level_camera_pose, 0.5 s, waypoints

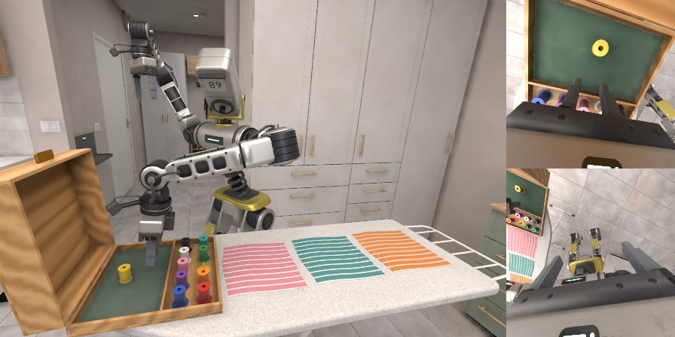R -391 -28 877, 0 100 0, -74 0 67, 110. L -240 361 492, -13 99 -3, -24 -1 97, 34. Base. Camera 1310, 1 26 97, 100 -2 0
R402493469500600500426500567110 L440590373487599497476499597034 B500500500

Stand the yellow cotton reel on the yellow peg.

L426592370486599497476500597034
